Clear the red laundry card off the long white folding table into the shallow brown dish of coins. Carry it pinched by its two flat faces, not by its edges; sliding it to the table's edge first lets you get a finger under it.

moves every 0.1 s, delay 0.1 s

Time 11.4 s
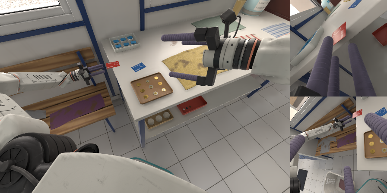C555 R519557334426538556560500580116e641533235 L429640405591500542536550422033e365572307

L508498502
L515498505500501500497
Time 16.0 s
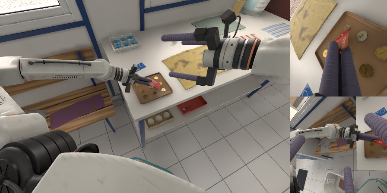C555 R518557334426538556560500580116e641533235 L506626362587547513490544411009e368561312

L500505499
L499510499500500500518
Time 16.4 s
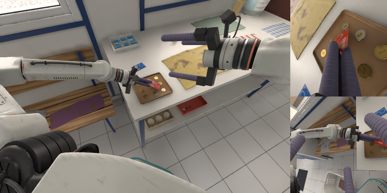C555 R518557334426538556560500580116e641533235 L506628362587547513489543411009e369562312

L489507497
L487506497
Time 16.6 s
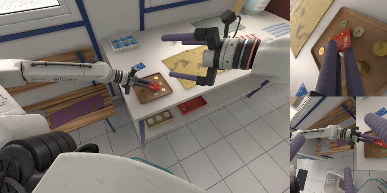C555 R518557334426538556560500580116e641533235 L504630362587547513490544411028e368563311

L486502497
L485497497500500501510
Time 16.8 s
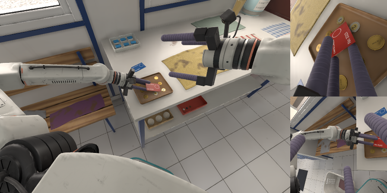C555 R518557334426538556560500580116e641533235 L502632361587547513490544411034e366565309

L486483498
L488470499499500502520
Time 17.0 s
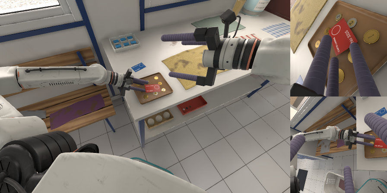C555 R518557334426538556560500580116e641533235 L498632361587547513489544411044e364567305

L491459500499500503500
L493453502500500503516
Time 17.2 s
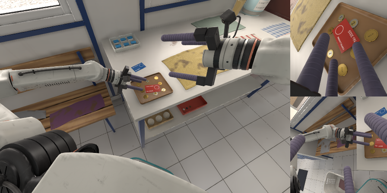C555 R518557334426538556560500580116e641533235 L495625361587548513489544411060e361570300

L495456502500500502500
L497466501
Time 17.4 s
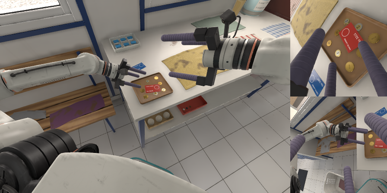C555 R519557334426538556560500580116e641533235 L494616362585550513488543411076e360573297

L499481500500500501500
hold
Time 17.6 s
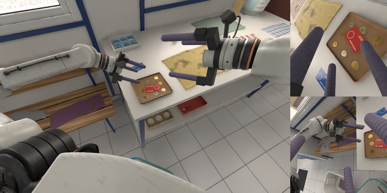C555 R518557334426538556560500580116e641533235 L493608362585551513488543410076e359573296

L500498499
hold
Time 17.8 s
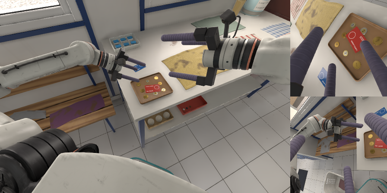C555 R518557334426538556560500580116e641533235 L493606362585552513488543410076e359573296

hold
hold
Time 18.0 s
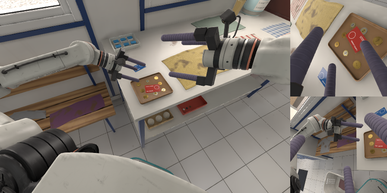C555 R518557334426538556560500580116e641533235 L492606362585552513488543410076e359573296

hold
hold
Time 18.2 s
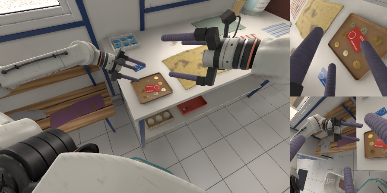C555 R518557334426538556560500580116e641533235 L492606362585552513488543410076e359573296

hold
hold
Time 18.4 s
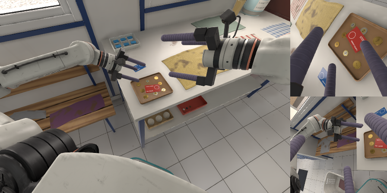C555 R518557334426538556560500580116e641533235 L492606362585552513488543410076e359573296

hold
hold
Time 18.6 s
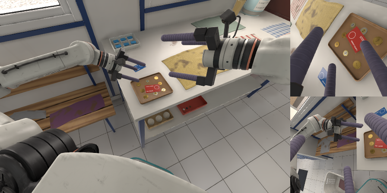C555 R518557334426538556560500580116e641533235 L492606362585552513488543410076e359573296

done
